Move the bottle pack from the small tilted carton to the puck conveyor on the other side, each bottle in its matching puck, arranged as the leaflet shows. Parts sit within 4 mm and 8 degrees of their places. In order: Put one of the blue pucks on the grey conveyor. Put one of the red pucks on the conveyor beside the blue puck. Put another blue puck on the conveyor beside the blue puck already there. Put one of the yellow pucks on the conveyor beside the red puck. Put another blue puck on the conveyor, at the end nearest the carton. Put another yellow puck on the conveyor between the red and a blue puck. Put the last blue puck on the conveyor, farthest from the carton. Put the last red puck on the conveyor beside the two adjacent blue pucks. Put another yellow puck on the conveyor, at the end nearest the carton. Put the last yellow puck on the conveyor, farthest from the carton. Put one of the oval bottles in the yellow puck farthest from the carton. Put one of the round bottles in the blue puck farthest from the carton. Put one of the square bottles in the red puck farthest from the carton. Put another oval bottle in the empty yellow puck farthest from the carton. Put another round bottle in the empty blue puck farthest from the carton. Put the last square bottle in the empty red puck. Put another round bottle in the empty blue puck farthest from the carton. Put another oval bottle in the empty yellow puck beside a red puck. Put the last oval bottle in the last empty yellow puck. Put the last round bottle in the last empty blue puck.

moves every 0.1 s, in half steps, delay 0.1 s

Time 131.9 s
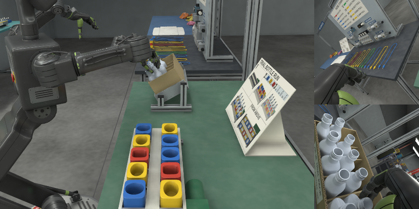C523 R496613629550587497564466569021t515529624i523564626m506565625r490540566l479539560e481567541 L405579697520595523436531429096t515512623i521394624m504394625r487393622l472396602e314579683

Rt500499500i500499499m500495500
Rt500504499i500497499m500499499
Rt501514496i499493498m500496498r500500498l500500498
Rt501518495i499491498m499494497r500500497l501500497
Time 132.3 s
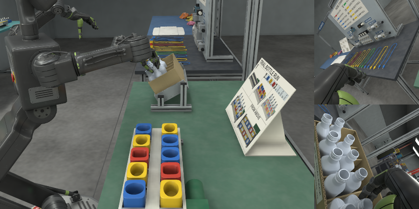C523 R496613629550587497564466569018t515529624i524562625m506562625r490540566l479539560e481567541 L405579697520595523436531429096t515512623i521394624m504394625r487393622l472396602e314579683

Rt501516495r500500497
R497496498t502516495i498490497m500492497r500500497l501501497
R491484498m500492497r500500497
R483468499t502516495r500500497l500500498
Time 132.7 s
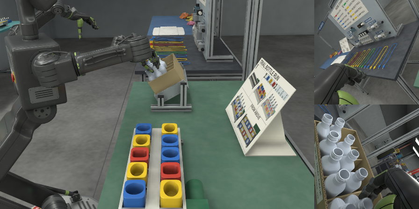C523 R495612629550587497564466569016t515531624i524561626m506562625r490540562l479540556e481567541 L405579697520595523436531429096t515512623i521394624m504394625r487393622l472396602e314579683

R468444498t502517495r500500497l500500498e488462511
R456422498l500500498
R449410500t502519493i499489496m500492496r500501497l500501498
R450412496m500491496l500501498
